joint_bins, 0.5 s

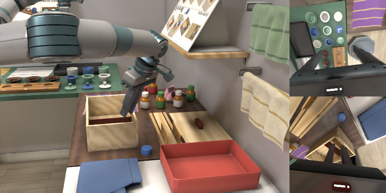R joints 105 40 -111 89 -55 80 -92, 593 -209 134, -29 28 -92, -73 -68 2, 24. L joints 6 101 16 125 112 -102 38, 371 481 272, 0 0 -100, 0 -100 0, 128. Torso joints 623. Base. Camera 476 -1122 532, 18 92 -35, 98 -19 0

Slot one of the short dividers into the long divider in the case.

139 123 113 129 106 114 188 48 128 128 128 128 128 128 128 255 128 128 128 128
